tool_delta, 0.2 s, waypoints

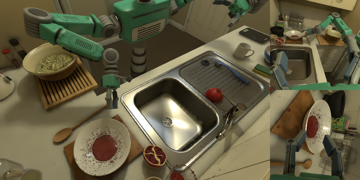R -93 512 324, 7 54 -84, -29 -80 -53, 40. L 402 262 672, -91 7 -40, -40 -39 83, 116. Base. Camera 808, 1 78 63, 100 -1 0

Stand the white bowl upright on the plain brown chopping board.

R508525477500500500500 L500500500500500500500 B500500500
